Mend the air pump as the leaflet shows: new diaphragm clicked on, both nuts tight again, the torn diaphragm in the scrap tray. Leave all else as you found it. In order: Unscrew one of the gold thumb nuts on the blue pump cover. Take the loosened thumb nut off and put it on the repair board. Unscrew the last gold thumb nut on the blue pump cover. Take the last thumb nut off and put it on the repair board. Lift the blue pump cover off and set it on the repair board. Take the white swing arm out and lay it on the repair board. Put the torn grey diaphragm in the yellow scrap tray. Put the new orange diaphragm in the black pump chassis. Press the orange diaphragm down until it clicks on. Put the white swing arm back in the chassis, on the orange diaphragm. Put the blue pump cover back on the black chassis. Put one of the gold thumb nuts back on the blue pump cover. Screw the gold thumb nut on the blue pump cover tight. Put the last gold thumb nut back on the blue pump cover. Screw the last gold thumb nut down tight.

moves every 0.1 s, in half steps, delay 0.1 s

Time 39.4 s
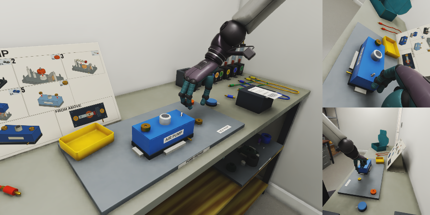C526 R530565392500600501409500458039t515520625i524574626m507574625r491540566l479539559e602446380

R412466417500550500500
R410480417500552502500
R410490415500552502500
R408498415500552502500
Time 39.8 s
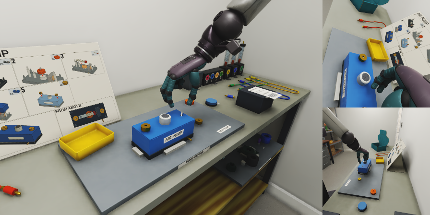C526 R516560380500600500401500485039t515520625i524574626m507574625r491540566l479539559e596438377

R410504415500550500500
R414510419500550500500
R423514428500550500500e424534492
R442514445502546500500e442540498
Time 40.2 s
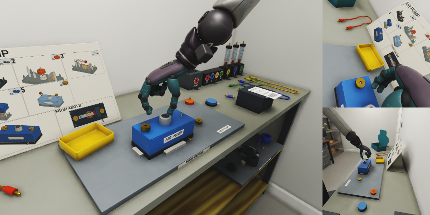C526 R499561365500600500401500517039t515520625i524574626m507574625r491540566l479539559e581440375

R463514461502540500500e460538501
R482508479502528500500
hold
hold
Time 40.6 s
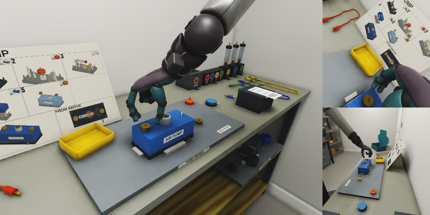C526 R494563361500600500406500534039t515520625i524574626m507574625r491540566l479539559e576445375

hold
hold
hold
R502512500t500501500i500499500m500498500
R502524502
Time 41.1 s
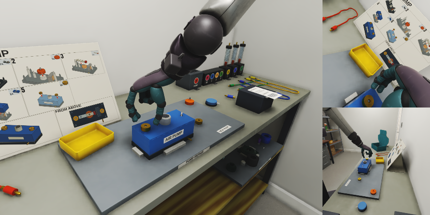C526 R494563361500600501406500535039t515520625i524574626m507574625r491540566l479539559e576446375

R502530502m500499500
R502526500t500505500i500493500m500495500
R502518498t500505500
Rt500505500i500493500m500495500
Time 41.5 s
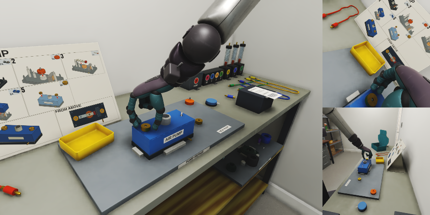C526 R494567361500600501406500535032t515523625i524569626m507570625r491540566l479539559e575449376

Rt500505500i500493500m500495500
Rt499505500i500493500m500495500
Rt499505500i500493499m500495500
Rt499500500i500498499m500495500
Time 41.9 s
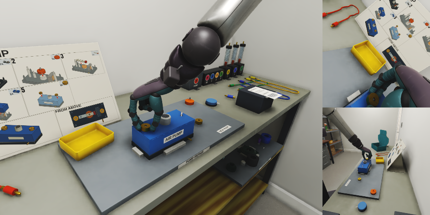C526 R494568361500600501406500535020t515528625i524562626m507564625r491540566l479539559e575451377

Rt500502499i499496499m500499500
Rt501510497i498493498m500497498r500500499l500500499
Rt502518495i498489497m499494497r500500497l500500497
Rt501516496
R504498500500496502500r500500497l500500498
R504498500500478500500m500493497r500500497l500500498
